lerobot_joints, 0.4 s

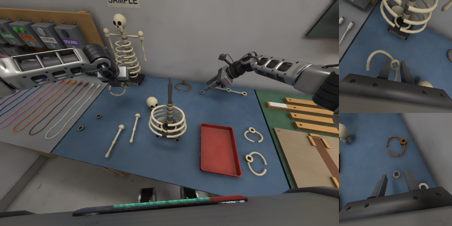R joints 76 43 -94 54 -51 56 -73, 601 -249 63, 25 59 -77, 92 -39 0, 46. L joints 84 42 -93 94 -121 65 58, 578 192 116, 50 -1 -86, -2 -100 0, 26. Torso joints 407. Base. Head -4 53. Camera 114 -5 471, 60 -4 -80, -6 -100 0
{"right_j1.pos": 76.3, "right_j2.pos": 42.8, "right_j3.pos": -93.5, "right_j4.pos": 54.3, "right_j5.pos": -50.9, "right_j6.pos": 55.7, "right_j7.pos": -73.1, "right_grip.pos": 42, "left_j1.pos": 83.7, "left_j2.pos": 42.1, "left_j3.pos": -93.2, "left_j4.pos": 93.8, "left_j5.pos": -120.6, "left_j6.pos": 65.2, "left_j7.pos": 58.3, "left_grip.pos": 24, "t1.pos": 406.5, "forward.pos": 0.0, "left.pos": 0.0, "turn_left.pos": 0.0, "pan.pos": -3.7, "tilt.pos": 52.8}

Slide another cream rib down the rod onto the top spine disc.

{"right_j1.pos": 76.5, "right_j2.pos": 43.0, "right_j3.pos": -93.6, "right_j4.pos": 54.5, "right_j5.pos": -50.9, "right_j6.pos": 55.7, "right_j7.pos": -72.9, "right_grip.pos": 42, "left_j1.pos": 94.2, "left_j2.pos": 35.5, "left_j3.pos": -90.2, "left_j4.pos": 101.3, "left_j5.pos": -115.5, "left_j6.pos": 86.3, "left_j7.pos": 80.7, "left_grip.pos": 0, "t1.pos": 404.9, "forward.pos": 0.0, "left.pos": 0.1, "turn_left.pos": 0.0, "pan.pos": -3.7, "tilt.pos": 52.7}
